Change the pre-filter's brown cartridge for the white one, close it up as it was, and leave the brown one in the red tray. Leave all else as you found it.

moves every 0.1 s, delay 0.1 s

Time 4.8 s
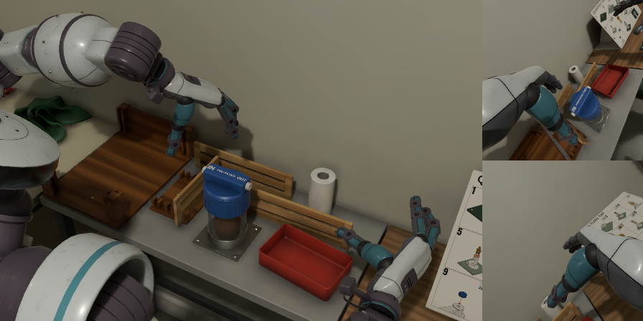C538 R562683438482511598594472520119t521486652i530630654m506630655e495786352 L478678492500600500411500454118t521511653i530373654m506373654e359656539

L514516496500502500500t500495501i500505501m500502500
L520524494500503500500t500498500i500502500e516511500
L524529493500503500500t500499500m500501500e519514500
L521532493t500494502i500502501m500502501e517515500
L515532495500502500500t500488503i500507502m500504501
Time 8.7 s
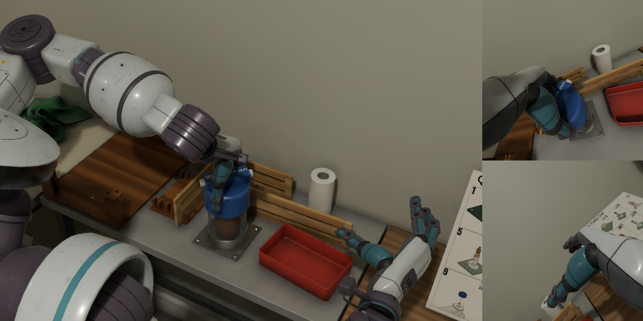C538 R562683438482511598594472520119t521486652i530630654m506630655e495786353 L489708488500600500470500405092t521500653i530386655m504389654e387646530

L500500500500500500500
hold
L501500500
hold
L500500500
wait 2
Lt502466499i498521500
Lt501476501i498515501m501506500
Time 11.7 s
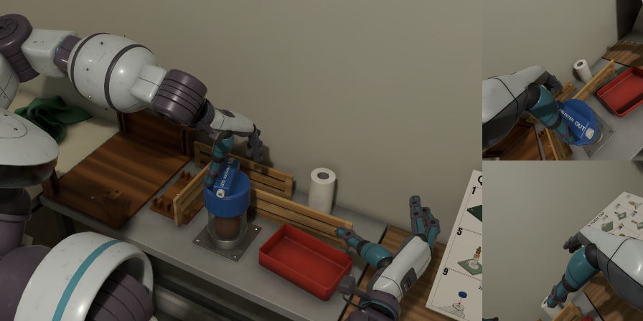C538 R562683438482511598594472520119t521486652i530630654m506630655e495785353 L496698492500600500428500431113t515509653i530375655m506376654e377647533

L542499513500508499500t507499500
L528500530499508499500t504495501
L510500539500508499500t502494501e488511507
L489500538500508499500t499493502e471511512
L473499528500509499500t496495502e460510514
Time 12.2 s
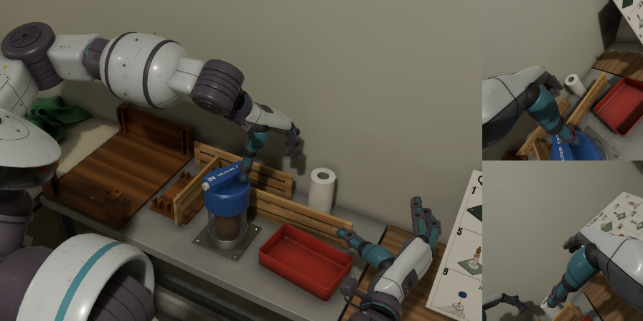C538 R562683438482511598594472520119t521486652i530630654m506630655e495786352 L513698499499600500417499444115t526511652i530375655m506376654e385651532

L462499509500509499500t494498501e457509513
L459499490500509499500t494501500e462505509
L468500470500509500500t495505498e476501505
L484499458500509501500t497506498e496496500
L506500453500509501500t500507498e518495496
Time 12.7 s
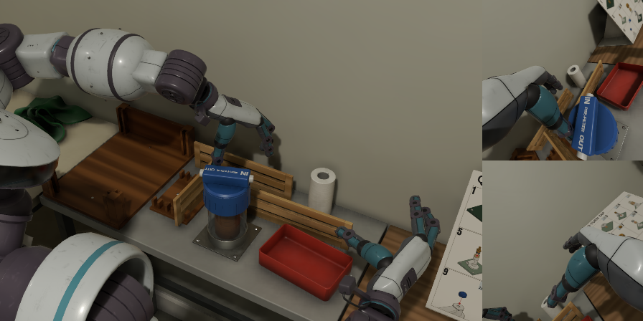C538 R562683438482511598594472520119t521486652i530630654m506630655e495785353 L496697500501600500409501458107t519503655i530375655m506376654e367654537

L524501458499509501500t503506499e533498493
L538499474499508501500t505504500e539500491
L543499492500508500500t506500501e537504491
L539499512500508500500t506496502e525509495
L527500528500508500500t503494502e509512500
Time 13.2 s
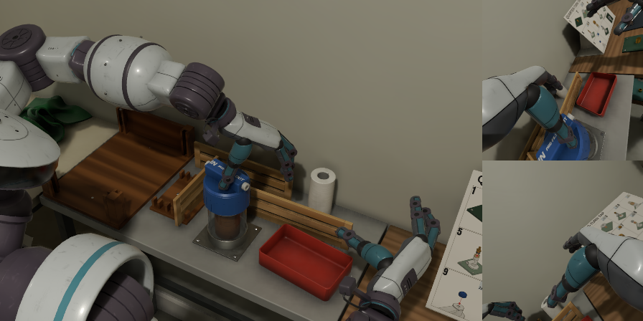C538 R562683438482511598594472520119t521486652i530630654m506630655e495785353 L509697483500600501403500474119t520515651i530375655m506376654e383653533

L508500538499509499500t500493502e491515506
L489499538500509499500t497493501e476513510
L469499527500509499500t493497500e462512513
L458500511500509499500t493500499e460512512
L458500489500509500500t494505498e464507509
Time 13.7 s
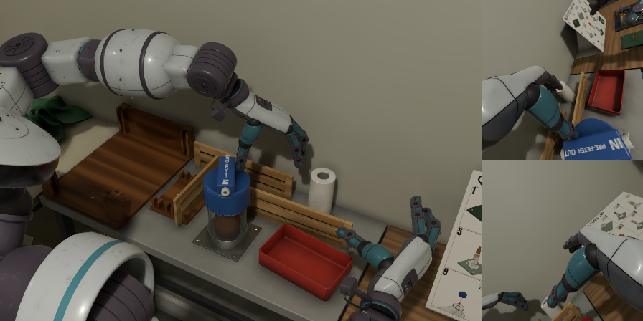C538 R562683438482511598594472520119t521486652i530630654m506630655e495785353 L510696498500600500401500490105t525501655i530375655m506376654e377659536

L466499470500509500500t497506498e476502505
L483500457500509501500t501507498e498497500
L500500454500509501500t503507499
L513499461499508501500t505505500
L519500473499508501500
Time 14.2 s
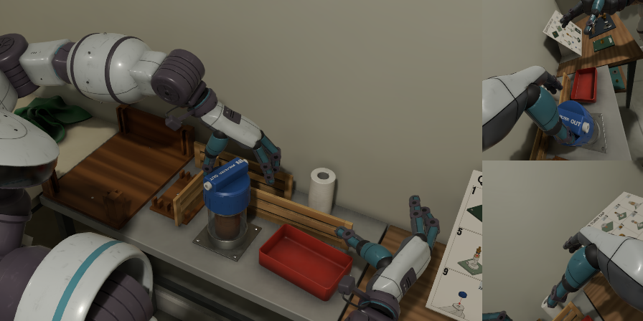C538 R562683438482511598594472520119t521486652i530630654m506630655e495786353 L497696483501600501400501508113t516509652i530375655m506376654e370661538

L517500483500508500500t505498501
L512500490500507500500t504495502
L506500496499504500500t503494502
Lt501494502
Lt500494502
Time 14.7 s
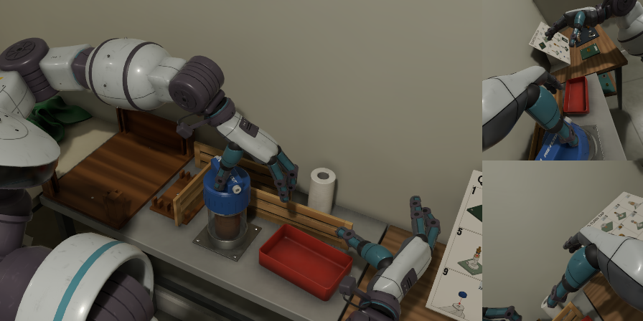C538 R562683438482511598594472520119t521486652i530630654m506630655e495786353 L504696474500600500402500520116t523512652i530375655m506376654e381662536

Lt500494502
L498501501t499494501
L489501504
L479501510500498500500e476499506
L472501519500497500500t499501500e468499507
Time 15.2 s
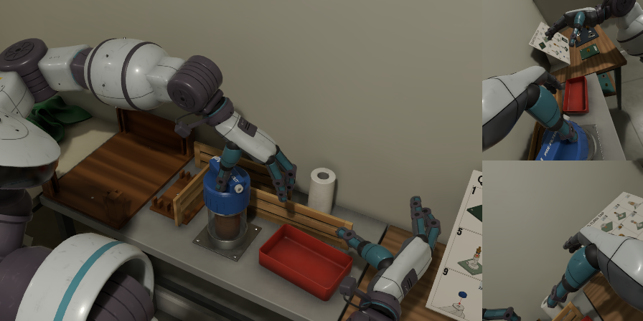C538 R562683438482511598594472520119t521486652i530630654m506630655e495786352 L502696474500600500402500520109t523505654i530375655m506376654e378663536

L471503525500496500500t499503499
L478509528500496500500t499503499
L487515525
L495519514500499501500
L499519504
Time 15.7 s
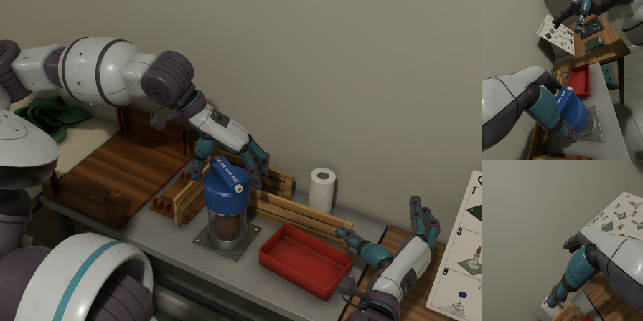C538 R562683438482511598594472520119t521486652i530630654m506630655e495786353 L490700487501600500401501514112t522508653i530375655m506376654e362666540

L500511500
L500503500
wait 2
Lt500497500m500502500
Lt500493500m500506500
Lt500491500m500509500
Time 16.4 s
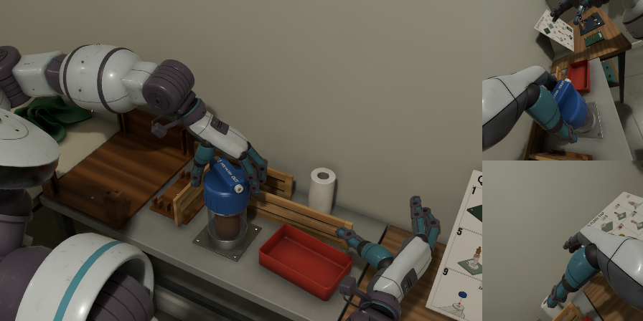C538 R562683438482511598594472520119t521486652i530630654m506630655e495786353 L490705488500600500401500514111t521507653i530375655m506376654e361669540

Lm500510500
Lt500494500m500505500
Lt500492501i500505501m500502500
Lt500478501i499514503m500506500
Lt501465499i499522503m500511500
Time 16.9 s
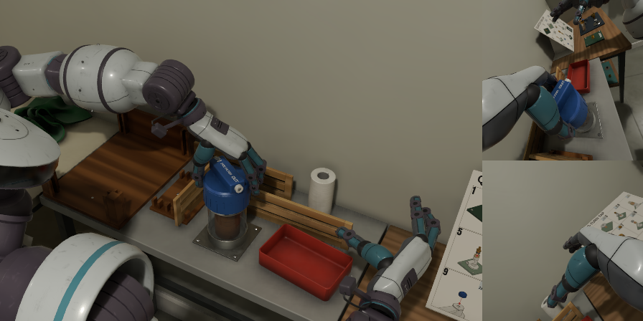C538 R562683438482511598594472520119t521486652i530630654m506630655e495786353 L490705488500600500401500514097t522498653i530377655m506384654e361669540

L500500500500499500500t502462497i499522502m500513499
L501500500500493499500t502462497m501513499e500494499
L500499500500486499500
L500498500500479499500
L501498500500473499500m500513499e505480497
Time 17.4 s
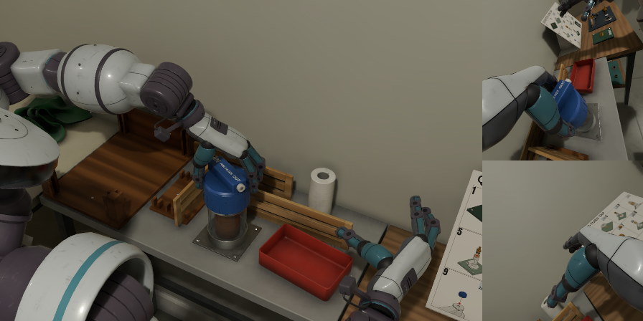C538 R562683438482511598594472520119t521486652i530630654m506630655e495785353 L489705488499600500400499499093t521497653i530382656m506385654e361667540

L501497500500469499500
L501496500500467499500
L501496500501468499500
L501495500501472499500e520478492
L501497500501478500500e520483492
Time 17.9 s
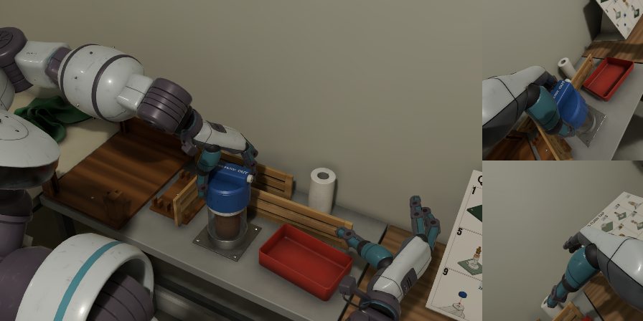C538 R562683438482511598594472520119t521486652i530630654m506630655e496786353 L489704488500600499416499445093t521497653i530382656m506386654e368657537

L501498500501483500500
hold
L500500500501498500500
hold
L500499500500500500500
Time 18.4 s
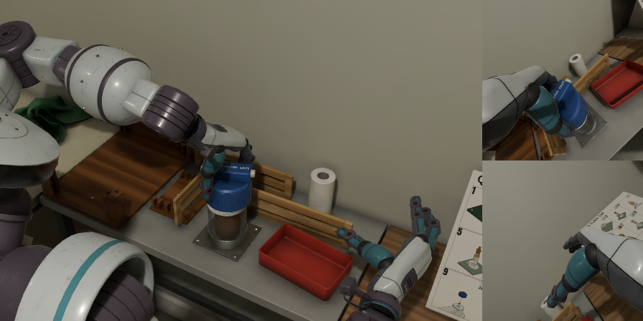C538 R562683438482511598594472520119t521486652i530630654m506630655e495785353 L490703488500600500429500429093t521497654i530382656m506386654e374652535

L500499500
Ri498500500m500490500
Ri496500500m500463493
Ri493500499m501436468
Ri494500499m502441450
Rm503467450
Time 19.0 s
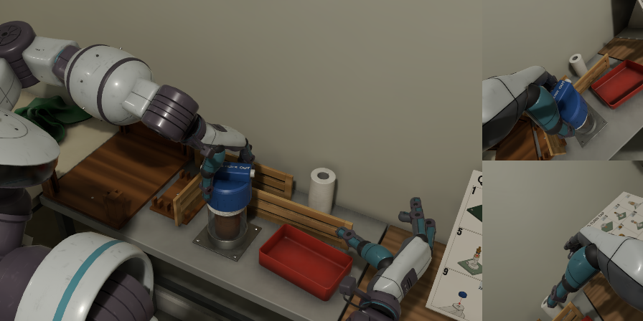C538 R562683438482511598594472520101t521486652i526629653m505588644e495785353 L490703488500600500429500429093t521497654i530382656m506386654e374652535

hold
hold
Rm500499497
hold
Rt500501500i499495501
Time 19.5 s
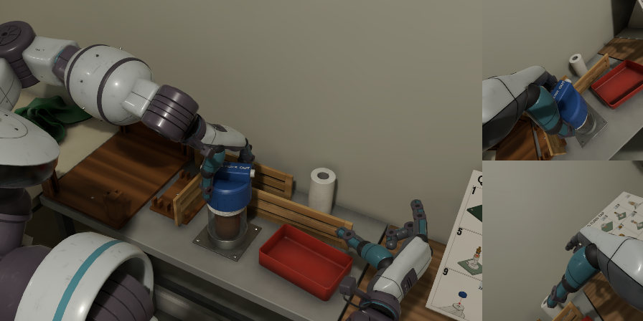C538 R562683438482511598594472520085t521486652i522629653m508554594e495785353 L490703488500600500429500429093t521497654i530382656m506386654e374652535

R497499498498499499500t500504501i499489502 L500492499
R493497495494499497500t500507501i500487502 L500482499e499488497
R489494491490498496500t500509501i500487501 L500472499e499482495
R485493488486497494500t500510500i500489500 L499467500e497481495
R482492487484496493500t500510500i500489500 L495468503500501500500
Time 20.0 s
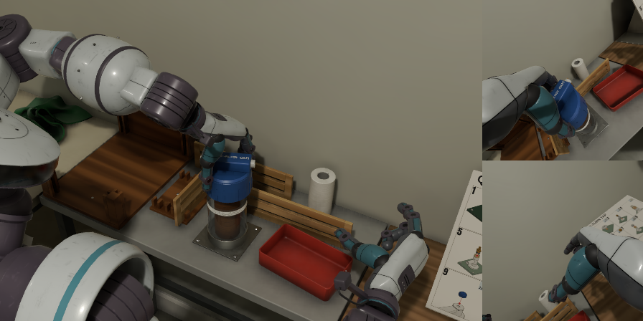C538 R558682435481522596592470525068t522495653i521613655m508554593e499782347 L490695488500600500429500429093t521497654i530382656m506386654e374648534

R482492487483496493500t499510500i500490494 L490472507500504500500
R482492486483495494500t500510500i502490488 L479483516500509500500
R482493486483495494500t500510498i502491484 L466495524500513500500e449513511
R482494486483495494500t501510492i503492487 L459502529500515500500
R482495485482495495500t502511485i502491493 L457504530499516500500
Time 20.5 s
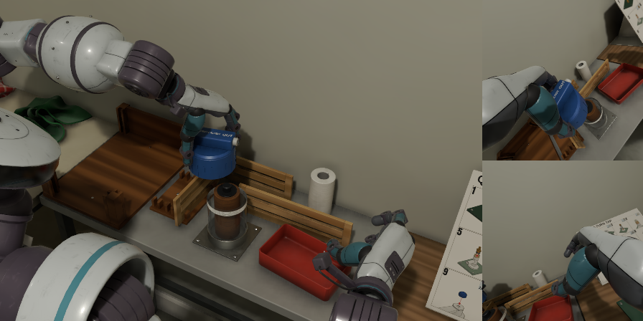C538 R549679427479553582586470542042t522512652i523594640m508554593e512766330 L479686496500600501419501441093t521497654i530382656m506386654e360646536

R484495484482494496500t502510482i501496497 L459505529499516501500t504461497i499517502
R484496484482494496500t501509488i500497499 L462504527500515501500
R484498485482494497500t500509495i500496500 L469503522500512500500e455517498
R483498487482494498500t500499503i500499500m500500499 L478502516500509500500e468510497
R482499490482493499500t500503501i501494498m501500497e522462488 L488501509
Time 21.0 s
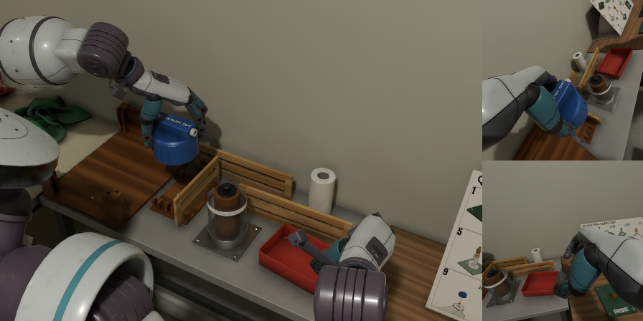C538 R539679418477578559579480558022t524528634i525586635m508554593e524748320 L459688510501600501406501465093t522497654i529382656m505386654e329660538

R481501494483492500500t500497499i500499500m501500500e517458484 L496500503499501501500
R479505503484490502500t500501497m500500501e516459487
R475508514485489504500t501504498
R474511527489489506500i501496499m500500499 Lt501462497i500518502
R475514537493489507500t501500500i500499500m500501500
